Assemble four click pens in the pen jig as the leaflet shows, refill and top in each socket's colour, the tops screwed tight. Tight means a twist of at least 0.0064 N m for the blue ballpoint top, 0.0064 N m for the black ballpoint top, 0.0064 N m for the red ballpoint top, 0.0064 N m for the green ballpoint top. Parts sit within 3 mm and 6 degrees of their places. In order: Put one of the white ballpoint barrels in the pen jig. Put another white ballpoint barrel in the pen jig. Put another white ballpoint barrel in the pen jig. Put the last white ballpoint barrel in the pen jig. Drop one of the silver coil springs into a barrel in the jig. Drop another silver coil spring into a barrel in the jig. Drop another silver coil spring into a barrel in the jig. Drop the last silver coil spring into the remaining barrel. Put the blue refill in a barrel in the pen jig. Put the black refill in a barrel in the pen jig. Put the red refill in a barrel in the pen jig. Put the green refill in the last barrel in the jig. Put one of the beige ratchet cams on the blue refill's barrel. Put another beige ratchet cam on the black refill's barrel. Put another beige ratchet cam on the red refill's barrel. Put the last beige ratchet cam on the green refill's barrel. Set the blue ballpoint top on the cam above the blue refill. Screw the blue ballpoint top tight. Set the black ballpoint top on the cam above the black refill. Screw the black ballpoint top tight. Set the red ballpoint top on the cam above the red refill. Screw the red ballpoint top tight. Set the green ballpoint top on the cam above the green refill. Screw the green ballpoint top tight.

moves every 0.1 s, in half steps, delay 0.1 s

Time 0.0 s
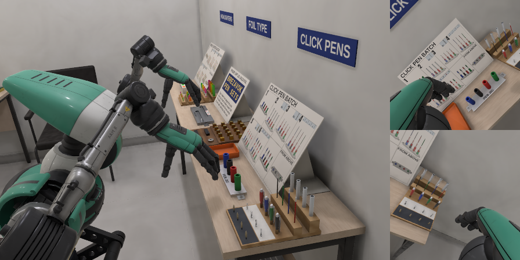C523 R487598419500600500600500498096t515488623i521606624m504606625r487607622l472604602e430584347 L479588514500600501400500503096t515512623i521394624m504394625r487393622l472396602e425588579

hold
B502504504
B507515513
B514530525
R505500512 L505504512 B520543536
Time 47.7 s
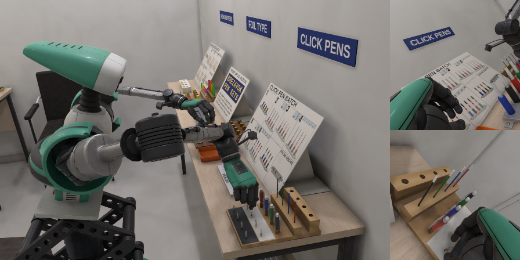C523 R525650456500600500547500412008t515531624i516563626m506543574r490540566l479539560e474571410 L500625560551574455437567540008t515465625i521442625m504441626r488441622l472439610e384598623

Rt500501500i500498500m500500501r500500501l500499500
Rt500502499i500497499m500500499r500500499l500500499
Rt500501500m500500498r500500498l500500499
Rt499500500i499500500m500500501r500500501l501500500
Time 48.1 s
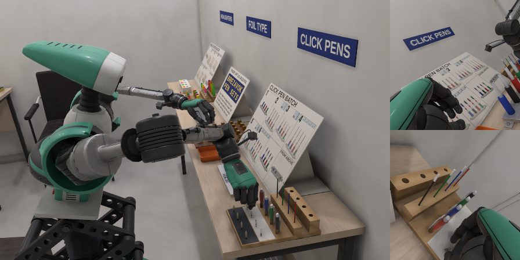C523 R525650456500600500547500412004t515533624i516560624m506544573r490540565l478539559e474571410 L500625560551574455437567540008t515465625i521442625m504441626r488441622l472439610e384598623

Rt500501500i500499500m499500500r500501500l501500500
Rt500503501i500499501m500500501r500500501l500500501
Ri500497501
Rt500504500i500497500
Rt500506500i501495500
Ri501494500
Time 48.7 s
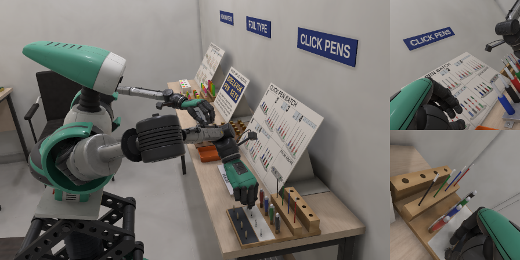C523 R525650456500600500547500412000t515536625i516558625m506543574r490540566l478539560e474571410 L500625560551574455437567540008t515465625i521442625m504441626r488441622l472439610e384598623

Rt500505500
Rt500502499i500496499
Rt500504498m500500499r500500499l501500499
Rm500500498r500500498l501500498
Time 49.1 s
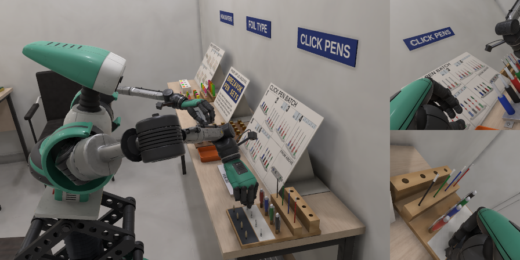C523 R525650456500600500547500412000t515539625i516555626m506543574r490540566l478539560e474571410 L500625560551574455437567540008t515465625i521442625m504441626r488441622l472439610e384598623

Rm500500497
Rr500501498l500501498
hold
hold
R500494500
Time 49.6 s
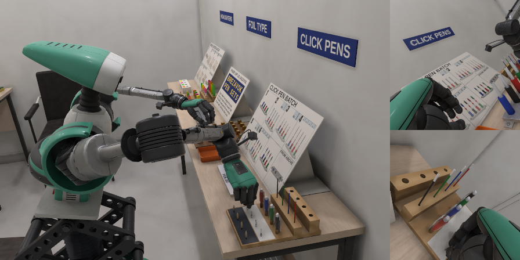C523 R525650456500600500547500412000t515539624i516555626m506544571r490541563l479540557e474571410 L500625560551574455437567540008t515465625i521442625m504441626r488441622l472439610e384598623

R500488500
R500474500
R498458500
R498434500500498498500
